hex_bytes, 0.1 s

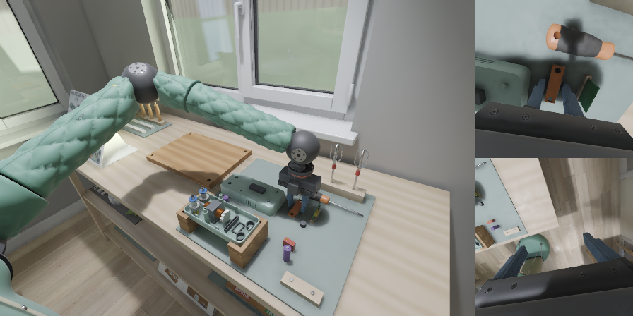R 308 236 126, 0 100 0, 74 0 -67, 110. L 148 523 521, 0 100 0, 80 0 -60, 33. Base. Camera 553, -4 54 84, 100 7 0

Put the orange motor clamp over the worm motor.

8008008008008008000007FF805807800800800FF6800800800
